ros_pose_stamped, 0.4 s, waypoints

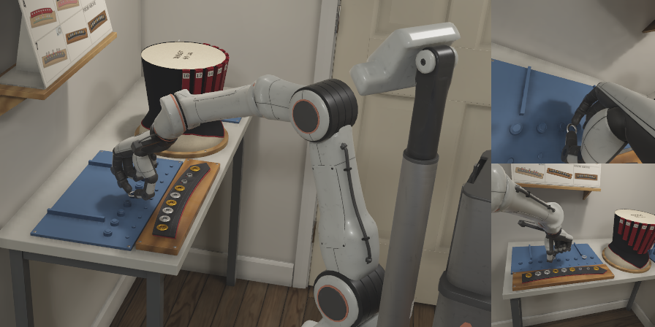R 686 -181 22, 0 0 -100, 96 -27 0, 5, tips 25 47 155, 25 85 157, 9 62 98, -14 57 88, -30 57 79. Base. Camera -260 1199 955, 38 -81 -45, -89 -45 6
pose: {position: {x: 0.6862, y: -0.1808, z: 0.0218}, orientation: {x: -0.798, y: -0.603, z: 0.001, w: 0.001}}
gripper: {position: 0.0049}
thumb: {thumb_x: 0.0246, thumb_y: 0.0470, thumb_z: 0.1546}
index: {index_x: 0.0252, index_y: 0.0848, index_z: 0.1569}
middle: {middle_x: 0.0089, middle_y: 0.0616, middle_z: 0.0980}
ring: {ring_x: -0.0138, ring_y: 0.0570, ring_z: 0.0877}
little: {little_x: -0.0304, little_y: 0.0571, little_z: 0.0787}
base: {forward: 0.0000, left: 0.0000, turn_left: 0.000}

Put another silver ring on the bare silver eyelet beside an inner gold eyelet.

pose: {position: {x: 0.6528, y: -0.2538, z: 0.0248}, orientation: {x: -0.798, y: -0.603, z: 0.002, w: 0.003}}
gripper: {position: 0.0000}
thumb: {thumb_x: 0.0246, thumb_y: 0.0540, thumb_z: 0.1516}
index: {index_x: 0.0262, index_y: 0.0778, index_z: 0.1539}
middle: {middle_x: 0.0089, middle_y: 0.0616, middle_z: 0.0916}
ring: {ring_x: -0.0137, ring_y: 0.0587, ring_z: 0.0812}
little: {little_x: -0.0303, little_y: 0.0588, little_z: 0.0738}
base: {forward: -0.0003, left: 0.0006, turn_left: 0.000}
